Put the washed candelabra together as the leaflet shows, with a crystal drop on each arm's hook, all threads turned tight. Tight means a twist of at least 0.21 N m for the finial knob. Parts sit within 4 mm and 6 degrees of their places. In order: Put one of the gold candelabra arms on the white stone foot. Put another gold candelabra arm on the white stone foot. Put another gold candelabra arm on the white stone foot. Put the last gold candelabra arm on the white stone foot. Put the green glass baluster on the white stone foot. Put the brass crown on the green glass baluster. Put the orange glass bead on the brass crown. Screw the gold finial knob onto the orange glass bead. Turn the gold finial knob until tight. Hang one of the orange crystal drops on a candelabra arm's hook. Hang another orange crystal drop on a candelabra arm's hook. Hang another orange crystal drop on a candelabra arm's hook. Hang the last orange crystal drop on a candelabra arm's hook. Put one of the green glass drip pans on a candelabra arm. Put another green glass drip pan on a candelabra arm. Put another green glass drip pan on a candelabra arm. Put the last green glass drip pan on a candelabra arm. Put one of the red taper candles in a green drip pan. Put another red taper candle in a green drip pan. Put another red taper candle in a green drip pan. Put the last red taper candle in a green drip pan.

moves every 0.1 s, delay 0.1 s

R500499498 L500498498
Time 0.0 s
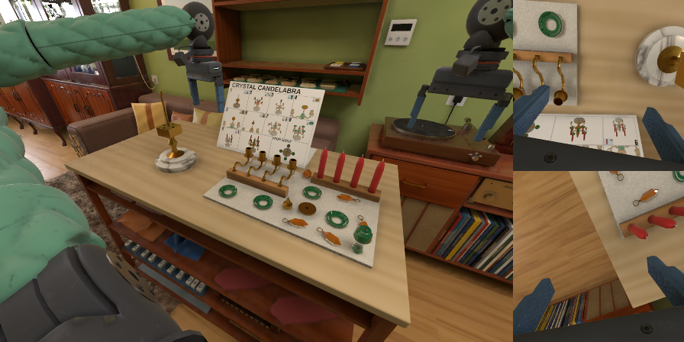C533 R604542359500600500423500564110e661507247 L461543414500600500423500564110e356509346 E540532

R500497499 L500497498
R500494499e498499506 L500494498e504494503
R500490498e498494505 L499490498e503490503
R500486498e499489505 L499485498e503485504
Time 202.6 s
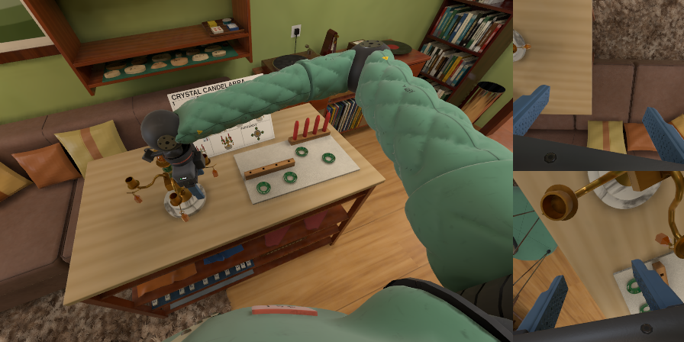C551 R459624341511599505485497599076e561556375 L320537322500600500401500484110e301504193 E491550

R544526521499507502500
R542527523499507503500
R542528524499507503500
R540529524499506503500e592509466
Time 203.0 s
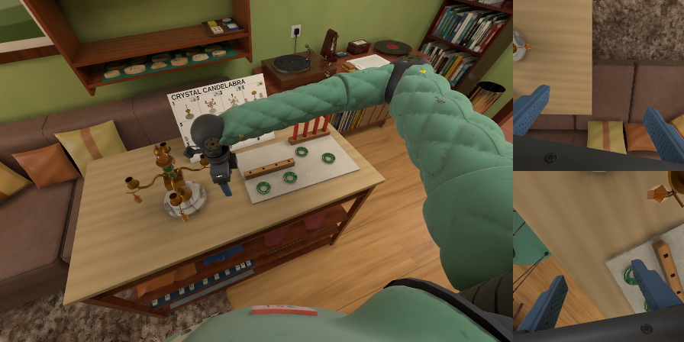C551 R477635350507600503496498600076e585562369 L320537322500600500401500484110e301504193 E491550

R538530525499506503500
R535530526499507503500
R533532526499507503500
R529531523499505502500
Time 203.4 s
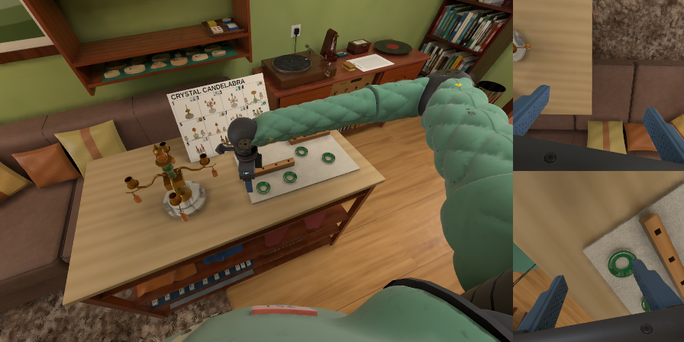C551 R492647361502600501505499600076e604567361 L319536322500600500401500484110e300504193 E491550

R524530520500504501500
R515526513500503501500
R507521508e536504477
R502512503
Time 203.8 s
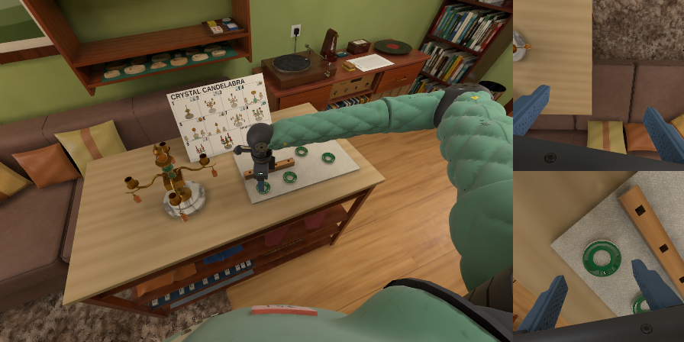C551 R500657367500600500510500600076e611570356 L319536322500600500401500484110e300504193 E491550

R499505501
hold
hold
hold
hold
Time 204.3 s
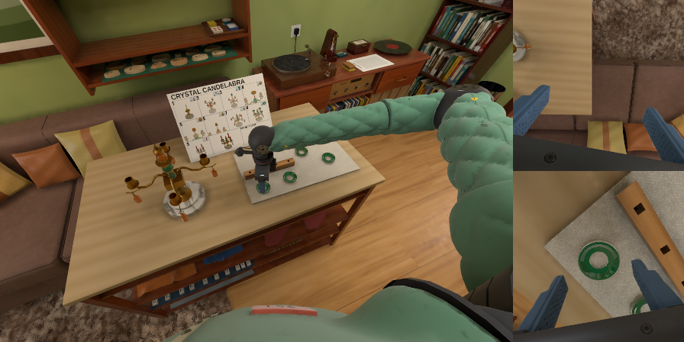C551 R500659368500600500510500600076e612571356 L319537322500600500401500484110e300504193 E491550

R499500499
hold
R498500499
hold
hold
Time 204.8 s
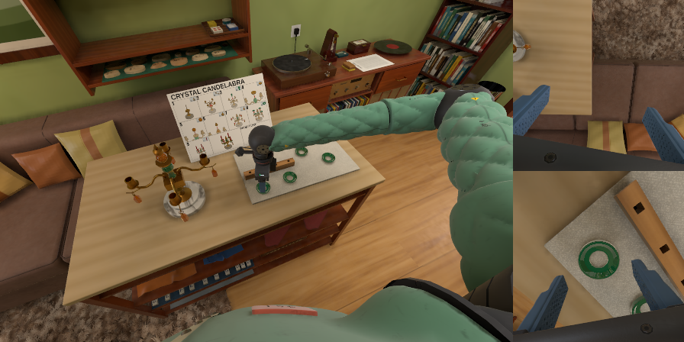C551 R500658367500600500510500600076e612571356 L319537322500600500401500484110e300504193 E491550

hold
R499509500
R499517500
R499523500
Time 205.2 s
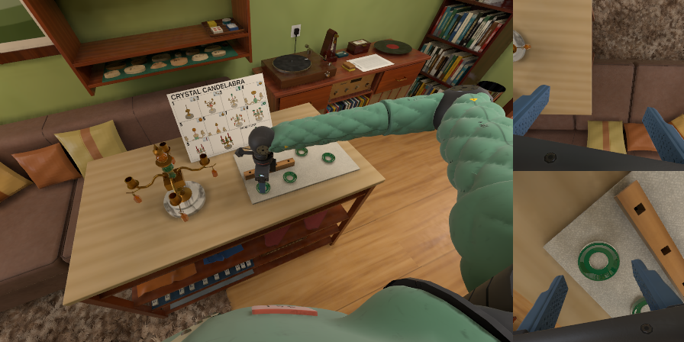C551 R500661368500600500510500600076e612572356 L319537322500600500401500484110e300504193 E491550

R498524500
R498520499
R499514499
R499507499
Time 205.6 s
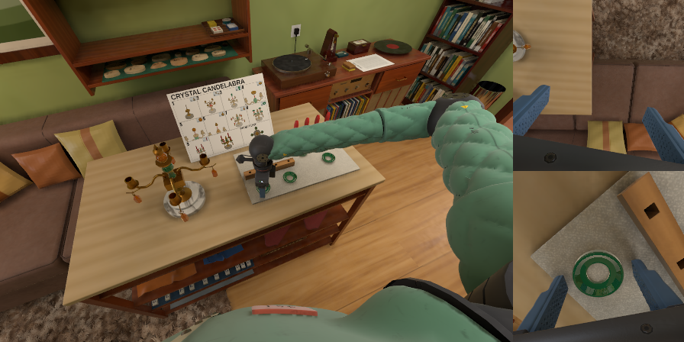C551 R500669368500600500510500600076e611576355 L319537322500600500401500484110e300504193 E491550

hold
R498501499
R498501499500500500460
R498501499500500500460
R499501499499500500460
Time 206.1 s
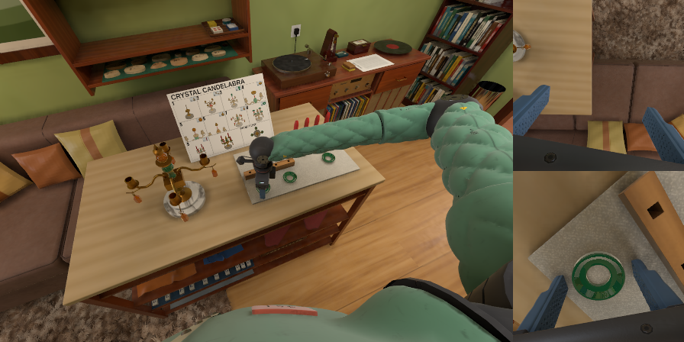C551 R500670368500600500510500600064e611577355 L319537322500600500401500484110e300504193 E491550

R499501499499500500460
R499501499500500500490
R498501499500500500490
R498501499500500500490
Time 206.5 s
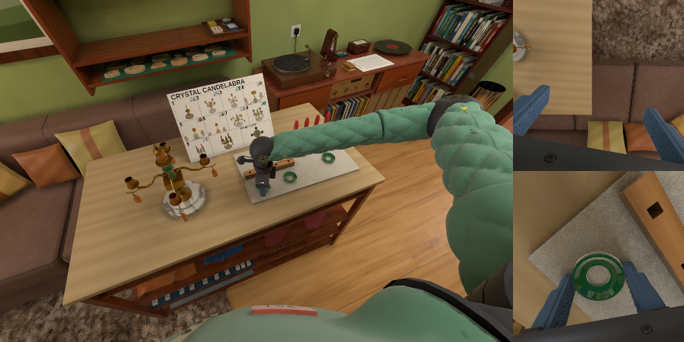C551 R500670368500600500510500600056e611577355 L319537322500600500401500484110e300504193 E491550

hold
hold
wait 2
R499492499
R497482499
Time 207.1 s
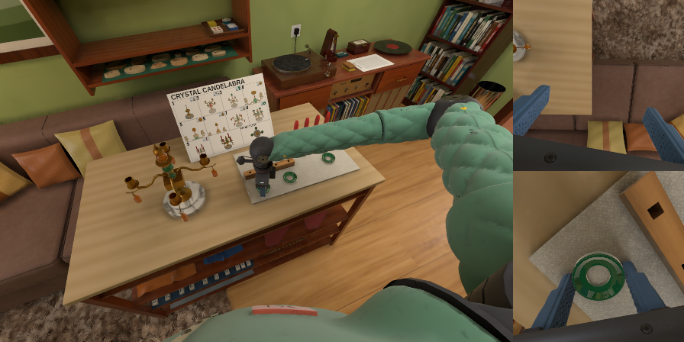C551 R500668368500600500510500600056e611577355 L319537322500600500401500484110e300504193 E491550

R490474495e524484489
R482471489e517483493
R472468485500501499500
R466465482
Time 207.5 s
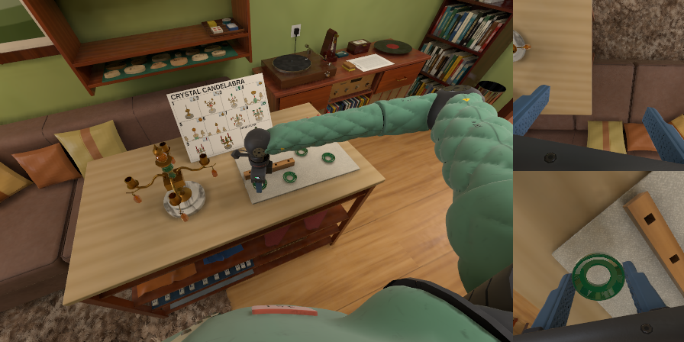C551 R494656364500600500510500599056e606571359 L319537322500600500401500484110e300504193 E491550

R463465480
R463467479500500500500
R463468479
R463468479500501501500e504487500
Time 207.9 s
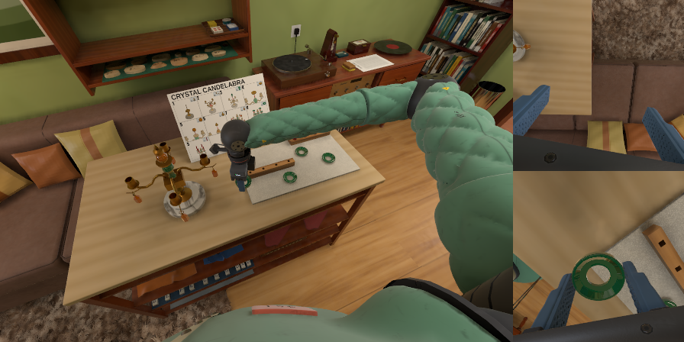C551 R479641355500600501511499599056e592567366 L319537322500600500401500484110e301504193 E491550

R462469479e502485501
R461470479
R461471479500500500500
R461472479
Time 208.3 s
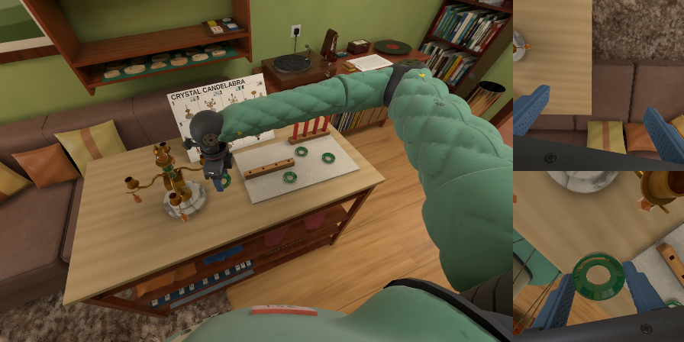C551 R464628347500600501512499599056e575562372 L319537322500600500401500484110e301504193 E491550

R459471477501501500500
R460474477
R460477478e498487501
R461481479
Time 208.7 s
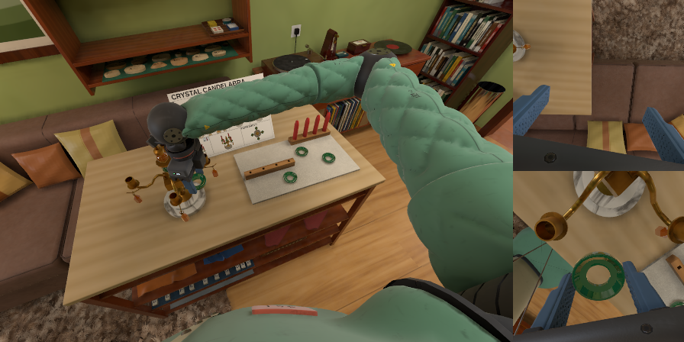C551 R449617338500600502512498599056e560558375 L320537322500600500401500484110e301503193 E491550

R466489482
R472497485
R482506491
R490512495
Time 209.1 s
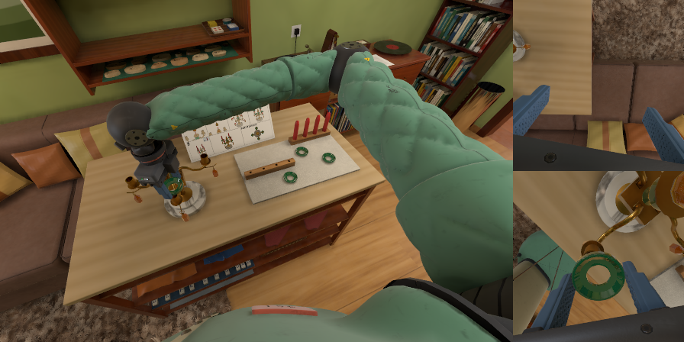C551 R436614331500600502512498599056e541556376 L320537322500600500401500484110e302503194 E491550

R496510498
R498505499
hold
hold
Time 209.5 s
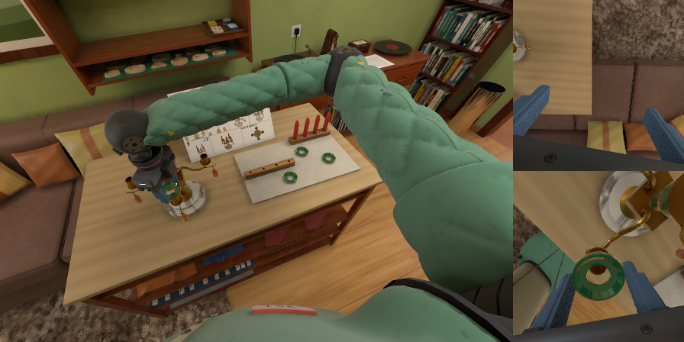C551 R435616330499600502512498599056e540557375 L320536322500600500401500484110e301503193 E491550

R498508499501500500500 L494499494
R498515500
R499516500
R499511501
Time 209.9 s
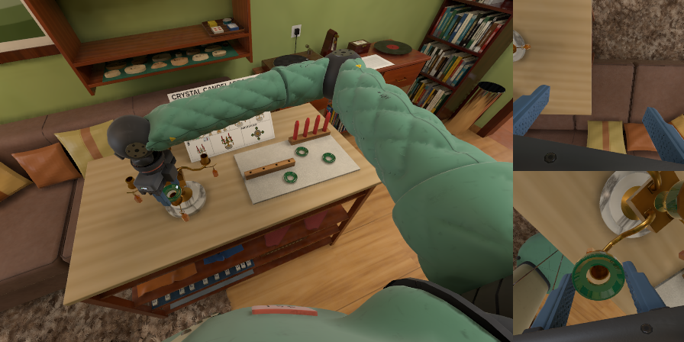C551 R435620330499600503512497599056e540560375 L320537322500600500401500484110e302503193 E491550

R499509500
R499509500
hold
hold
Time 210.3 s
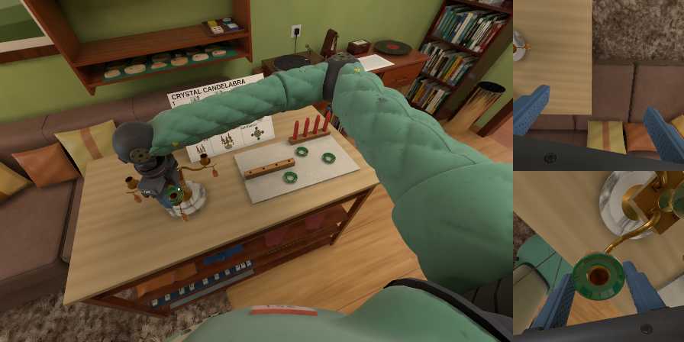C551 R435623330499600503512497599056e540561375 L320536322500600500401500484110e301503193 E491550

hold
R499506500
R499511501
R498513501
R498511501500500500515
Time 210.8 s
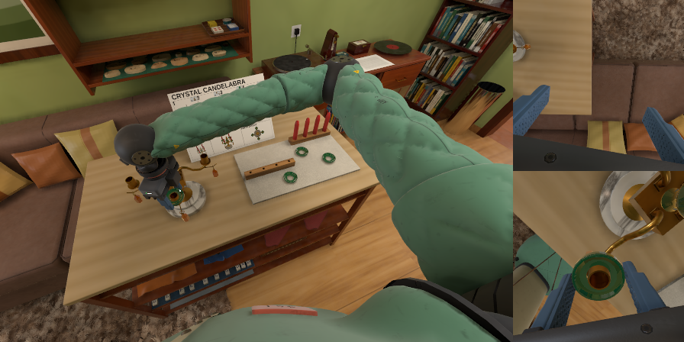C551 R435625330499600503512497599056e540563375 L320537322500600500401500484110e302503193 E491550

R498507501
hold
hold
hold
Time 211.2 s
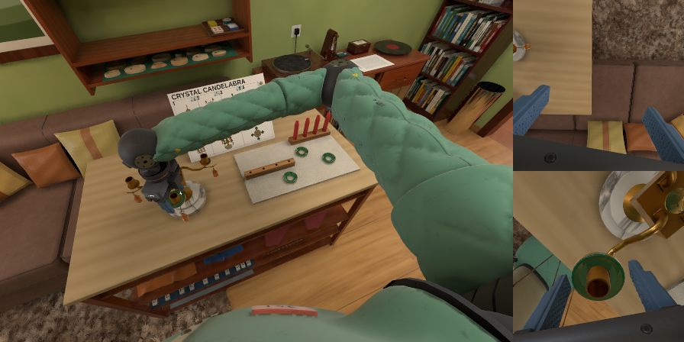C551 R435628331499600503512497599071e540564375 L320536322500600500401500484110e301503193 E491550

hold
hold
hold
R500502500
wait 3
R499490500
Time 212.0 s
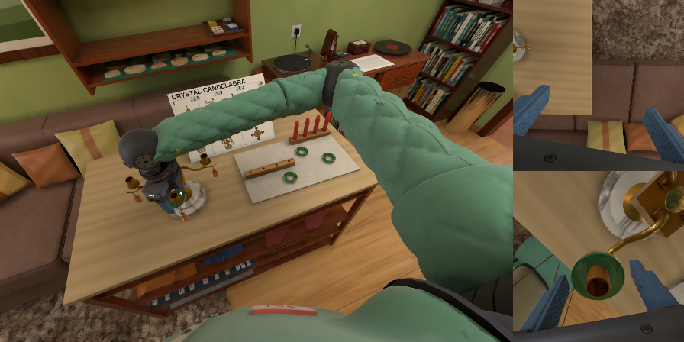C551 R435628331499600503512497599071e540564375 L320536322500600500401500484110e301503193 E491550

R499479500
R502475501
R506479503500501500504
R515486507
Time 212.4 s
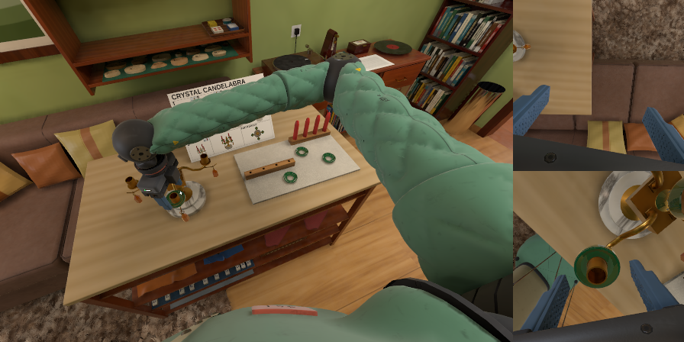C551 R436621331499600503512497599071e541560375 L320537322500600500401500484110e302503193 E491550

R523493513500502500500
R533501518499503500500e585495494
R540507521499503500500
R544512523499503499500
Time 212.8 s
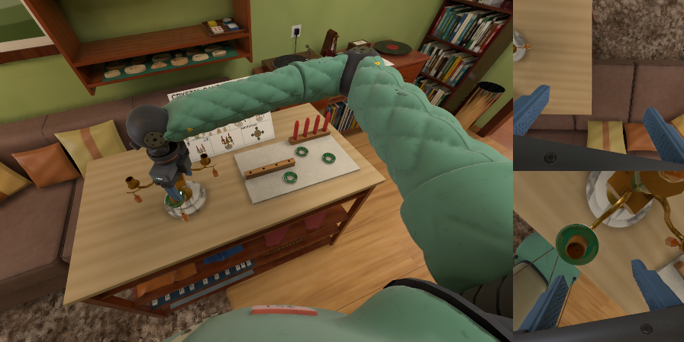C551 R448618337499600503516498599075e558557375 L320537322500600500401500484110e301503193 E491550

R546517524499503499500
R546518525500503500500
R545520524500503500500
R545521524500504499500
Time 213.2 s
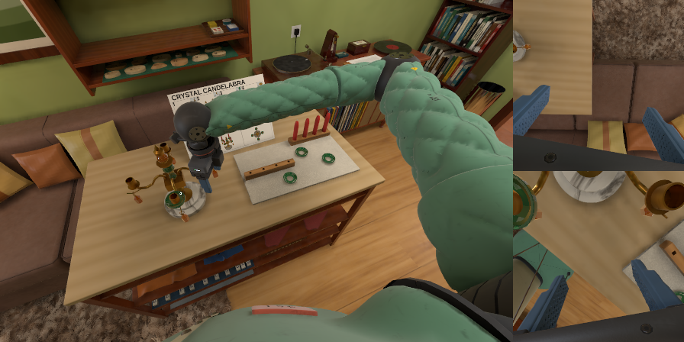C551 R467624347499600502520498598075e582561370 L320537322500600500401500484110e301504193 E491550

R545522524499504499500e592504465
R544523524499503499500e590504462
R545524524500503500500e587505458
R545524524500503499500e583505456
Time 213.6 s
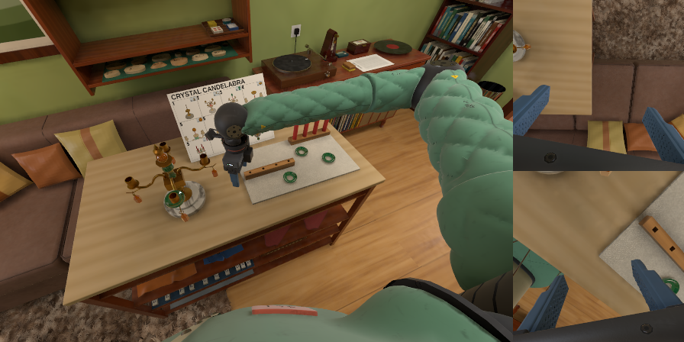C551 R486632357499600501525499597075e603562362 L319536322500600500401500484110e301504193 E491550

R544525523499504499500e578505455
R542525523500504500500e572505454
R542525523500503500500e567503454
R543526523500503499500
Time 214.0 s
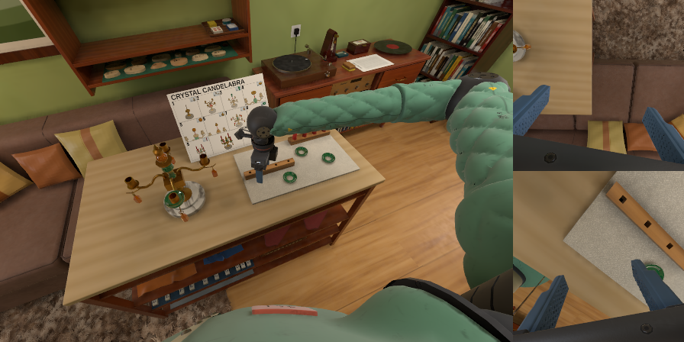C551 R505642367499600501530499595075e620564352 L319536322500600500401500484110e300504193 E491550

R543527523499503499500
R539527521499503500500
R534524518500503500500
R523520512
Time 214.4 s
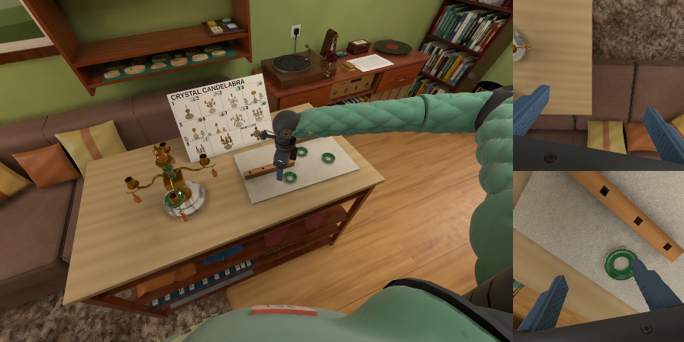C551 R522653377500600500534500594075e632567343 L319537322500600500401500484110e300504193 E491550

R515517508
R506510504
hold
hold
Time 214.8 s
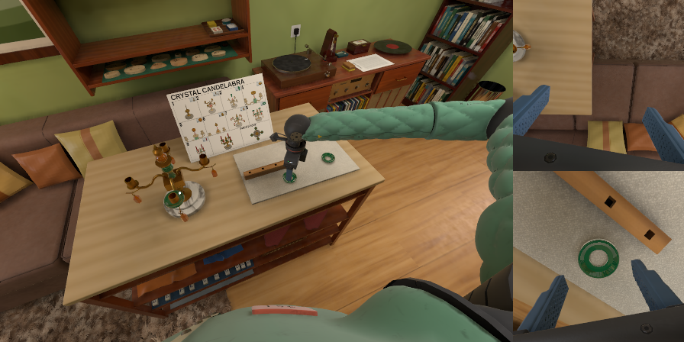C551 R528659380500600500535500594075e634568340 L319537322500600500401500484110e300504193 E491550

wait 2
R497501499
R497501498
R497501498
hold
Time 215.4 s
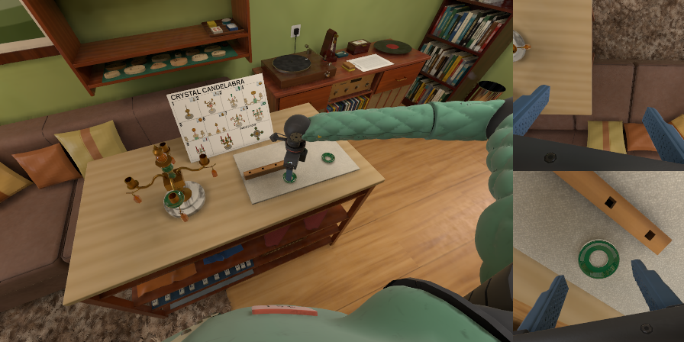C551 R528659380500600500535500594075e634568340 L319537322500600500401500484110e300504193 E491550

hold
R498509500e519498483
R497517500e517502484
R497522500
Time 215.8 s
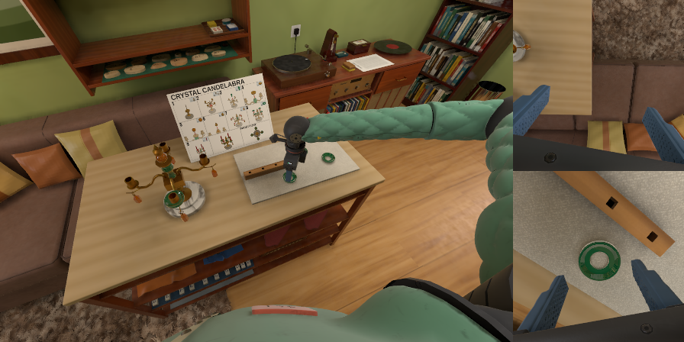C551 R528662380500600500535500594075e633568341 L319537322500600500401500484110e300504194 E491550

R498523500
R499520500
R499514499
hold
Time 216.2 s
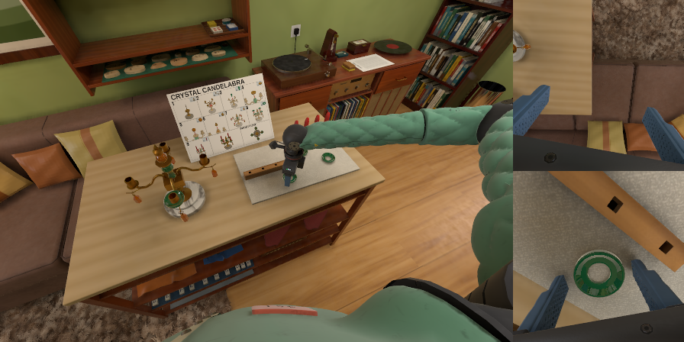C551 R528669380500600500535500594075e632571341 L319537322500600500401500484110e300504193 E491550

R498503499
hold
R498501499500500500460
R498501499500500500460
R498501499499500500460
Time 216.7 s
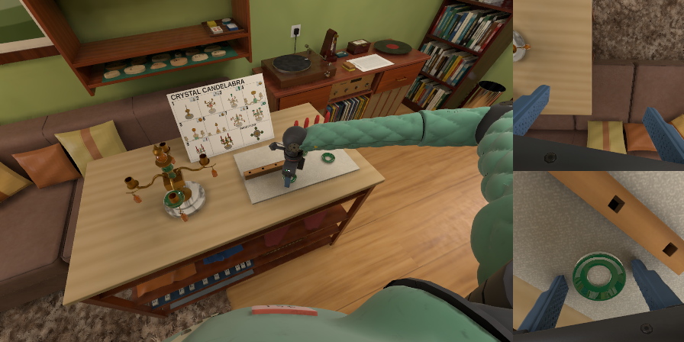C551 R528670380500600501535500594075e632572341 L319537322500600500401500484110e300504193 E491550

R498501499499500500460
R499501499500500499490
R499501499500500499490
R498501499500500500490
